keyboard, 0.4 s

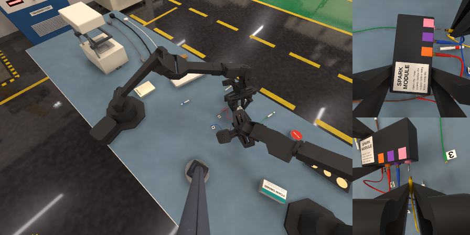R 273 576 264, 8 86 50, 33 46 -83, 4. L 305 578 347, 16 92 -37, -91 -1 -40, 43. Camera 649, 0 88 47, 100 0 0

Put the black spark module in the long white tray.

R> d5 r2 w3 x4 L> x4
